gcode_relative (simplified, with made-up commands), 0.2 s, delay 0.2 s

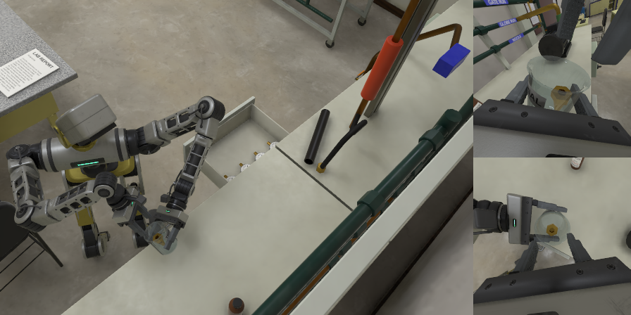R 418 171 393, 29 41 -87, 93 -35 14, 57. L 462 205 320, 79 -57 -24, -60 -63 -49, 74. Camera 1014 231 1617, -53 20 -82, 25 97 8

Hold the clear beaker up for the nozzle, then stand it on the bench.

T1 G91 G1 X-14.1 Y-23.0 Z-3.0 A0.2 B0.3 C0.0 S110.0
T2 G91 G1 X14.4 Y30.6 Z3.7 A-3.5 B1.7 C3.3 S71.2
